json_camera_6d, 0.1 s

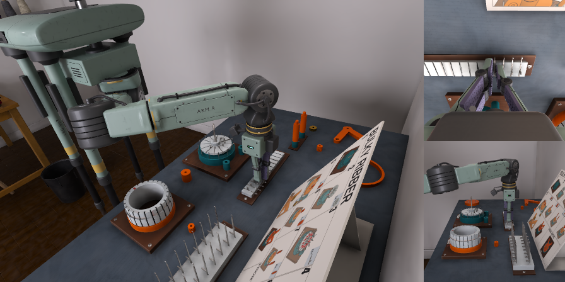R 133 93 697, 11 82 56, -60 50 -62, 6. Base. Camera 516, -11 -82 -55
{"arm": {"position": [0.133, 0.093, 0.697], "rotation": [0.792, 0.266, -0.550, -0.601, 0.502, -0.622], "gripper": 0.006}, "base": [0.000, 0.000, 0.000]}

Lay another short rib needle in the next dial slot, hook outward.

{"arm": {"position": [0.133, 0.093, 0.697], "rotation": [0.792, 0.266, -0.549, -0.600, 0.502, -0.622], "gripper": 0.000}, "base": [0.000, 0.000, 0.000]}
